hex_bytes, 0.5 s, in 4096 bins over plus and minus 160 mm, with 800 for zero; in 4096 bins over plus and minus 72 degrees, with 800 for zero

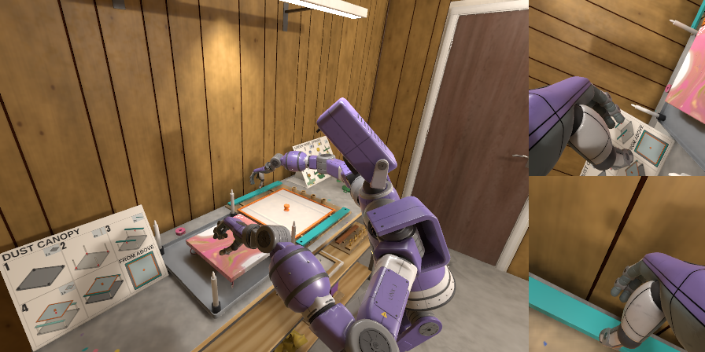R -42 694 1457, -20 98 -5, -71 -11 69, 47, tips 15 15 125, 24 78 125, 6 78 125, -10 41 66. L -128 509 646, -66 74 11, 34 43 -83, 38, tips 15 -20 125, 24 -73 126, 7 -73 125, -10 -40 66. Base. Camera 1644, 0 40 92, 100 -1 0

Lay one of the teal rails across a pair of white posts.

7197FBA578008008008098008008008008008008008008008008008008008008008008008009A8800800800800800800800800800800800800800800800
